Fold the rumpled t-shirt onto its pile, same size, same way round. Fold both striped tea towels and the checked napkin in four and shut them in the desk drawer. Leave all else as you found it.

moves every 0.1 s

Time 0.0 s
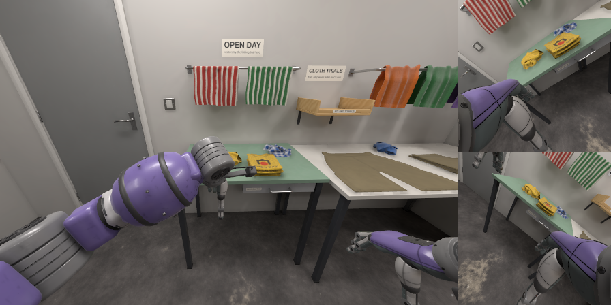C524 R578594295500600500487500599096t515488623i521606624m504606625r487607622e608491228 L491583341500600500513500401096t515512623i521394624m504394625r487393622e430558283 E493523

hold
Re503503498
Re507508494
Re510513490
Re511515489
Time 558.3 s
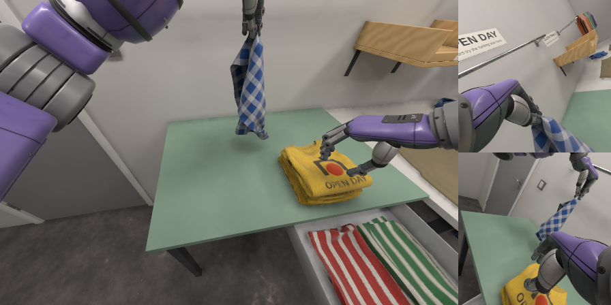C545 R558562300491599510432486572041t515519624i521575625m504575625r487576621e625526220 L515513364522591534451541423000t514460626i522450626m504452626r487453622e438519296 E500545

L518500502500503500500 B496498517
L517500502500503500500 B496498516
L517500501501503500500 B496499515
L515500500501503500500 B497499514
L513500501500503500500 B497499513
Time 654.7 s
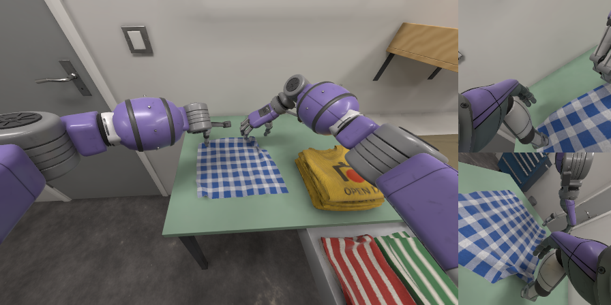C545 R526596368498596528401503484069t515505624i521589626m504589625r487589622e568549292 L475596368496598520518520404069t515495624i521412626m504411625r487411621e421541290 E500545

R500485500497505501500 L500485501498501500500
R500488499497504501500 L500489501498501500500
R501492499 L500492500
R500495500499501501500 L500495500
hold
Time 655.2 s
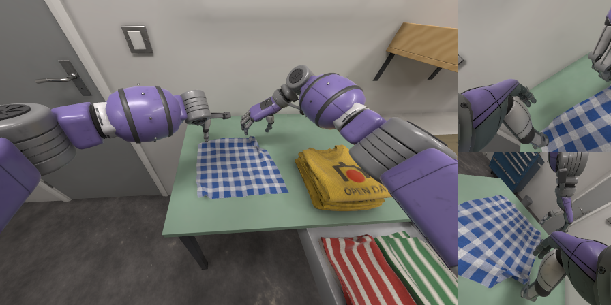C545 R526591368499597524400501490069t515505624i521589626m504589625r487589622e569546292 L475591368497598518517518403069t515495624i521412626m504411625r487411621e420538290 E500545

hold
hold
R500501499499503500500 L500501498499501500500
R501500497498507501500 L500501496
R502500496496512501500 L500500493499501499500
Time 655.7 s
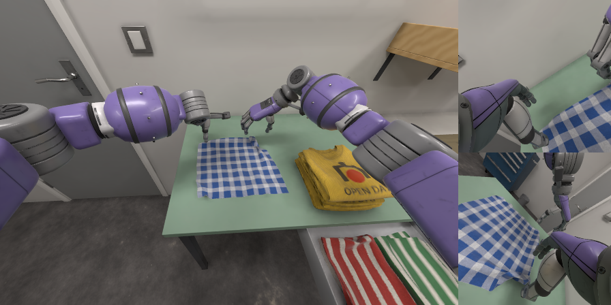C545 R526591368499597523400500495069t515505624i521589626m504589625r487589622e571547292 L475591367497599517516517403069t515495624i521412626m504411625r487411621e420538290 E500545

R503500495495515502500 L500500490498501499500
R503500494495516502500 L499500490498501500500
R504500494495516502500 L499501490498501500500
R503501494495516502500e516501493 L500501491498501500500
R503501494495516502500 L500502490498501500500
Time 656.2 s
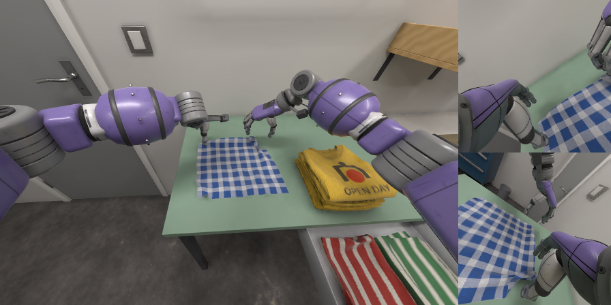C545 R528591364501599514403498524069t515505624i521589626m504589625r487589622e579549288 L475591362498599514514514402069t515495624i521412626m504411625r487411621e417538289 E500545

R503499494495516502500 L500501491498501500500e495496498
R503500493495516502500 L500501491498501500500
R503500493495516501500 L500501491498501500500
R503500494495516501500 L500502490498501499500
R503501494495516502500 L500502491498501499500
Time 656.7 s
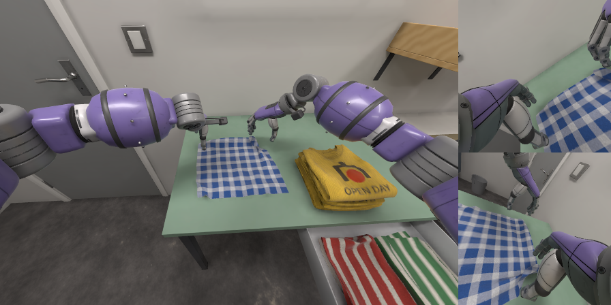C545 R530591360501600503416499554069t515505624i521589626m504589625r487589622e586550284 L475592357499599510512510401069t515495624i521412626m504411625r487411621e414537288 E500545

R503501493496516502500 L500502491498501500500
R503501493497516501500 L500502492498501500500
R503501492499517501500 L500502492498501500500
R503502492500517500500 L500503492498501500500
R503503492500517500500e511498492 L500503491498502500500
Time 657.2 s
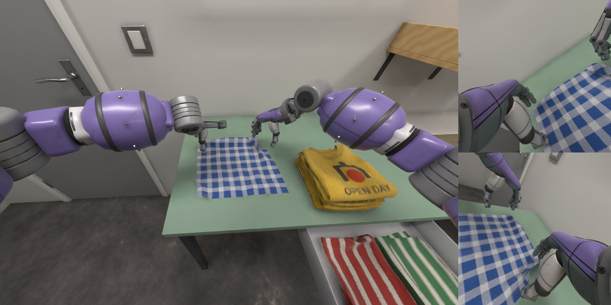C545 R531591356500600500436500577069t515505624i521589626m504589625r487589622e592550280 L475593352499600507510507401069t515495624i521412626m504411625r487411621e412538287 E500545

R502504492500517500500 L500504491
R503505492500517500500 L500504492498501500500
R502506492500517500500 L500505492
R503507492500517500500 L501504492498501499500
R503507492500517500500 L500505492
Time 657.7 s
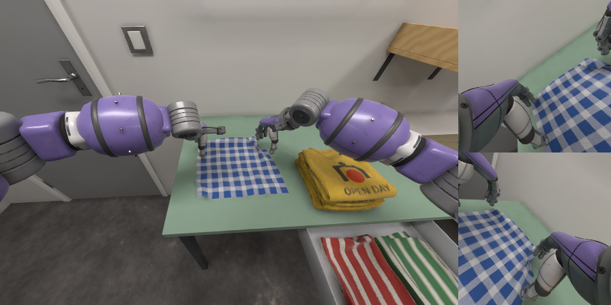C545 R533595352500600501463499593069t515505624i521589626m504589625r487589622e595552277 L475596347500600504508504400069t515495624i521412626m504411625r487411621e411539286 E500545

R503507491500518500500 L500505492498501500500
R502507491500517500500 L501506492498501500500
R502507492500516500500 L501506493498501500500
R502507493500514500500 L500505495499501500500
R502505495500510500500 L500503496499501500500
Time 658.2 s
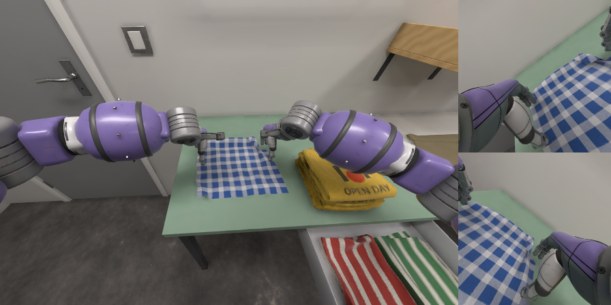C545 R534598348500600501491499600069t515505624i521589626m504589625r487589622e595555275 L475599344500600501506501400069t515495624i521412626m504411625r487411621e410540285 E500545

R501502498500505500500
hold
L500500500
hold
Rt500503500i500498500m500497500r500497500 Lt500497500i500502500m500503500r500503500
R499503500t500504500i500499500m500499500 L500503501t500495500i500501500m500501500
R498506501499501500500t500514500i500494500m500496500e498499502 L501506502t500486500i500507500m500504500e501499502
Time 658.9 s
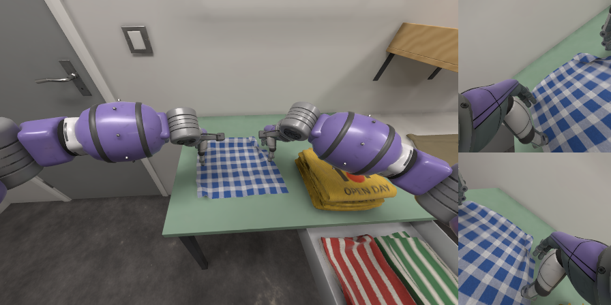C545 R534599348500600501494499600065t515507624i521587626m504587625r487587622e595556275 L475599344500600501506501400065t515493624i521413626m504413625r487413621e409540285 E500545

R498510502499502500500t500501500i500501500m500499500 L501510503t500498500i500501500m500501500
R498511503500503500500t500509500i500495500m500496500 L501511503t500502500i500501500
R499513501t500494500i500501500m500499500 L501513501
R500514500 L501514500
R500514500m500501500 L500514500
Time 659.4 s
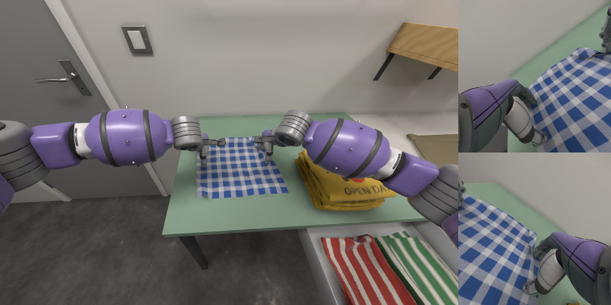C545 R533605348500600500497500600059t515511625i521585626m504585625r487586622e593558276 L476605344500600500506500400062t515491624i521415626m504414625r487414621e411542285 E500545

R500513501 L500512500
R500511500 L499510500
R500508500 L500508500
L500504500
hold
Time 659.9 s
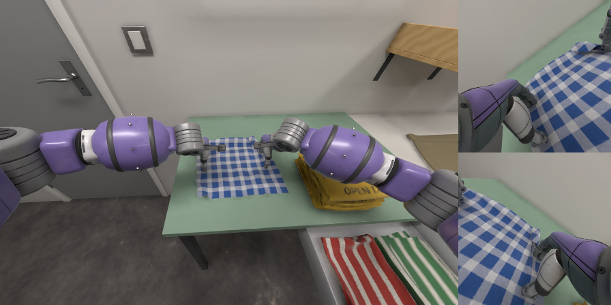C545 R533609349500600501497499600062t515508624i521586626m504585625r487586622e593560275 L476609345500600501506501400062t515492624i521415626m504415625r487414621e411545285 E500545

hold
Rt500505500i500496500m500495500r500495500 Lt500495500i500504500m500505500r500505500
hold
Ri500496500r500495500 Li500504500r500505500
Rt500505500i500496500m500495500r500495500 Lt500495500i500505500m500505500r500505500
Rt500505500i500496500m500495500r500495500 Lt500495500m500505500r500505500
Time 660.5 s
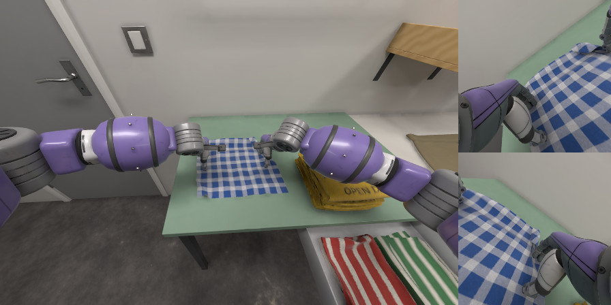C545 R533609348500600501497499600055t515511624i521581626m504580625r487580622e593560275 L476609345500600501506501400056t515490624i521418626m504419625r487419621e411545285 E500545

Ri500495500m500495500r500495500 L499504500i500505500m500505500r500505500
Rt500505500i500495500m500495500r500495500 Lt500495500i500505500m500505500r500505500
Rt500505500i500494500m500495500r500495500 Li500505500m500505500r500505500
Rt500505500i500494500m500495500r500495500 Lt500495500i500506500m500505500r500505500
Rt500505500i500494500m500495500r500495500 Lt501495500i500506500m500505500r500505500
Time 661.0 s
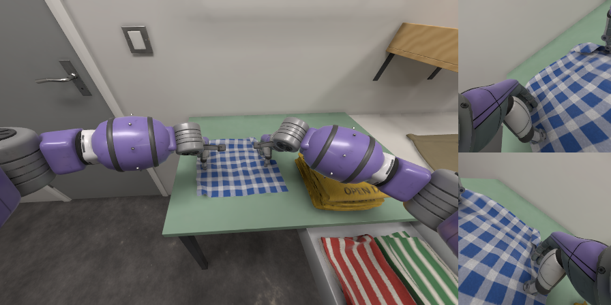C545 R533609348500600500497500600042t515515624i521573626m504572625r487571622e593560275 L476609345500600501506501400045t514486624i521424626m504428625r487428622e411545285 E500545

Rt500505500i500494500m500495500r500495500 Lt501495500i500506500m500505500r500505500
Rt500505500i500493500m500495500r500495500 Lt500495500i500507500m500505500r500505500
Rt500506500i500493499m500495500r500495500 Lt500495500i500507499m500505500r500505500
Rt501506500i500493499m500495500r500495500 Lt500494500i500507499m500505500r500505500
Rt501506500i500493500m500495500r500495500 Lt500494500i500507500m500505500r500505500
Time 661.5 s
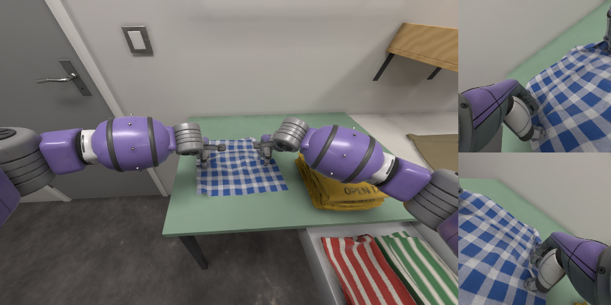C545 R533609348500600500497500600030t514519625i521565625m504565625r487564622e593560276 L476609345500600501506501400034t515482624i521432625m504435625r487435622e411545285 E500545

Rt501507500m500495500r500495500 Lt500494500m500505500r500505500
Rt500507500i500495500m500495500r500495500 Lt500494500i500504500m500505500r500505500
Rt500508500i500494500m500495500r500495500 Lt500494500i500506500m500505500r500505500
Rt500508499i500494499m500495500r500495500 Lt501493500i500506500m500505500r500505500
Rt500509499i500494500m500495500r500495500 Lt501493500i500506500m500505500r500505500
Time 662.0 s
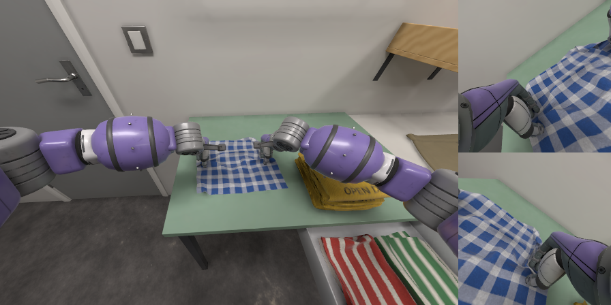C545 R533609348500600500497500600014t515527625i521555625m504556625r487556622e593560276 L476609345500600501506501400019t515475625i521439626m504443625r487444622e411545285 E500545

Rt500508500i500494500m500495500r500494500 Lt500492500i500507500m500505500r500505500
Ri500495500m500495500r500494500 Lt500492500i500507500m500505500r500505500
R500503500t500506500i500493499m500495500r500494500 Lt500491500i500507500m500505500r500505500
Rt501507500m500495500r500495500 Lt500491499i500508499m500506500r500505500
Rt501508499m500495500 Lt500495499i500508498m500506500r500504500
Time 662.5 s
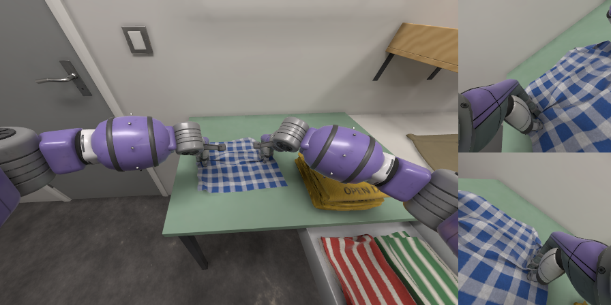C545 R533609349500600501497499600000t514534626i521548625m504550626r487548622e593560276 L476609345500600501506501400004t514469625i521449626m504451626r487451622e411545285 E500545

Rt501509498i500496499m500498499 Lt502482495i499510496m500504498
Rt503524491i499488495m500493496 Lt503470489i499515494m501506496
Rt505536484i497481491m501490494 Lt505461482i498519490m501508494
Rt505539481i496479489m501488494
Rm501489494
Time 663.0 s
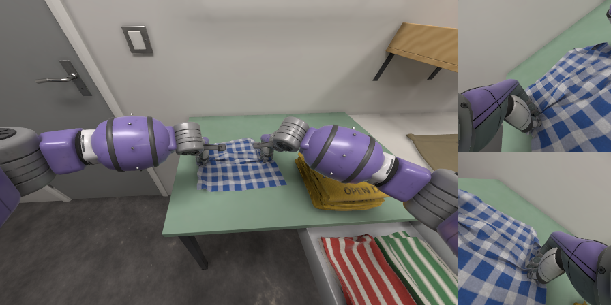C545 R533609349500600501497499600000t515536625i522548625m506549626r487547622e593560276 L476609345500600500506500400000t514464624i520451625m502452625r487453622e411545285 E500545

Li499522489m502510495
Lt505464482
hold
hold
hold
L500504500500500500500
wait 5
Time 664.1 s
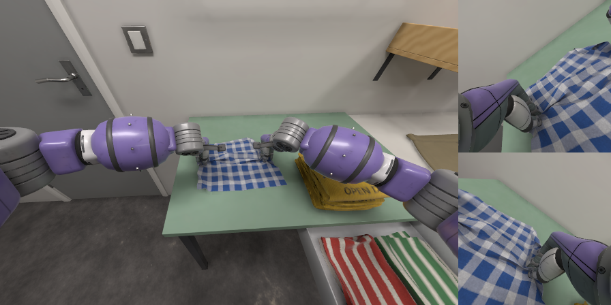C545 R533609348500600501497499600000t514538625i521549625m502547625r487547622e593560276 L476609345500600501506501400000t515464624i521451625m508452625r487453622e411545285 E500545

R501503500501501500500
L500504500500500500500
hold
hold
R501503500500500500500 L500504500501500500500
hold
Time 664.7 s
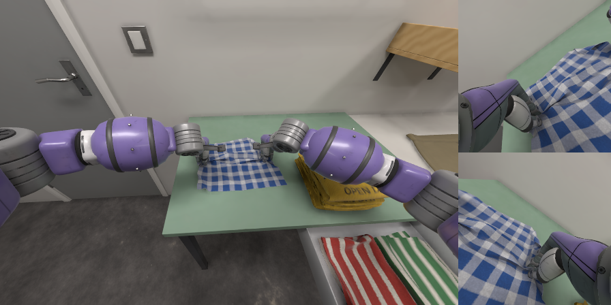C545 R533609348500600502497498600000t514538625i521549625m502547625r487547622e593560275 L476609345500600502506502400000t515464624i521451625m508451625r487453622e411545285 E500545

R501503500501500500500
hold
hold
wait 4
R501500501 L500501500
R501496501 L500497500
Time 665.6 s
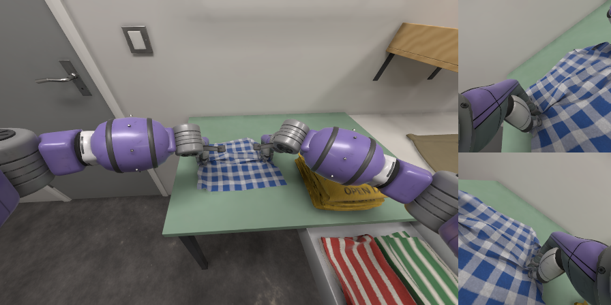C545 R533609348500600503497497600000t514538625i521549625m502547625r487547622e593560275 L476609345500600502506502400000t515464624i521451625m508451625r487453622e411545285 E500545

R501490501499499500500 L500491500
R501484500499498500500 L499485500
R500483499 L499483500499500500500e498488501
R500484500499499500500 L500484500e498488501
R501484501499499500500 L500484500e499490501
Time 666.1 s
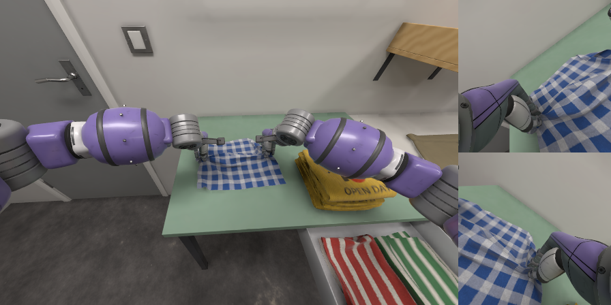C545 R533602348500600501495499600000t514538625i521549625m502547625r487547622e594557276 L476602345500600501506501400000t515464624i521451625m508451625r487453622e410541285 E500545

R501483501499499500500 L500484500499500500500
R500487500 L500487500
R500491500499499500500 L500491500
R500495500
L500498500
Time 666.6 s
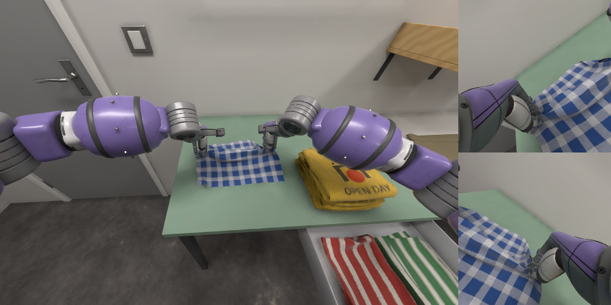C545 R533596348500600500494500600000t514538625i521549625m502547625r487547622e594554277 L476596344500600500506500400000t515464624i521451625m508451625r487453622e410538285 E500545

hold
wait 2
R500496499e502496500 L500496500
R500491499e502493501 L500491499
R501485498e502491502 L500485498
R501480498 L500481497
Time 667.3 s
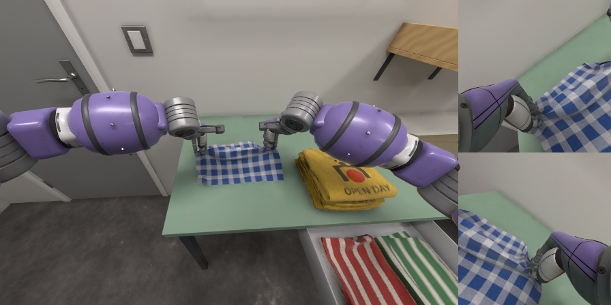C545 R534592348500600500494500600000t514538625i521549625m502547625r487547622e595552277 L476592344500600501506501400000t515464624i521451625m508451625r487453622e409536285 E500545

R500478498 L499478498
R500478498 L500478498
R500479497 L500479498
R501478498 L500479497e500486500
R501479498 L500479497
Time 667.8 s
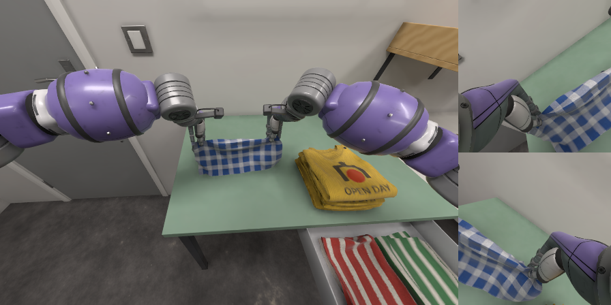C545 R534581346500600500494500600000t514538625i521549625m502547625r487547622e596547278 L475581343500600501506501400000t515464624i521451625m508451625r487453622e408531284 E500545

R500479498 L500478498
R500479498 L500479498499500500500
R500479498 L500479498
R500482498 L500483498
R500488498 L500488498
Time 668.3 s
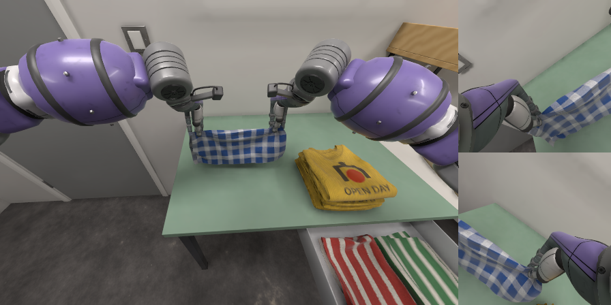C545 R534570345500600500494500600000t514538625i521549625m502547625r487547622e595543279 L475570342500600500506500400000t515464624i521451625m508451625r487453622e408525284 E500545

R500494499 L500494499
R500498500
hold
hold
hold
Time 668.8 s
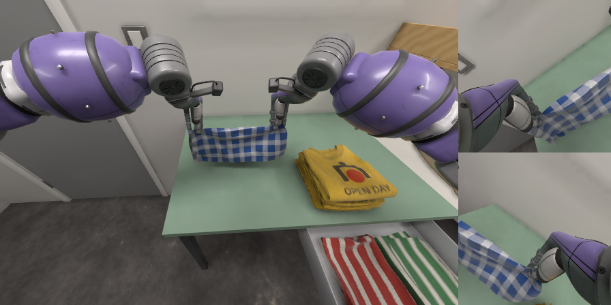C545 R534568345500600500494500600000t514538625i521549625m502547625r487547622e595542279 L475569341500600500506500400000t515464624i521451625m508451625r487453622e408525284 E500545

hold
hold
hold
hold
hold
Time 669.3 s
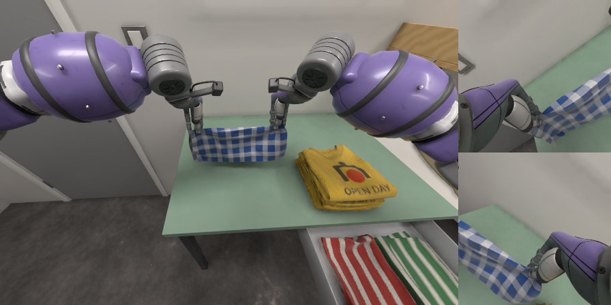C545 R534568345500600500494500600000t514538625i521549625m502547625r487547622e595542279 L475569341500600500506500400000t515464624i521451625m508451625r487453622e408525284 E500545

hold
hold
hold
hold
hold
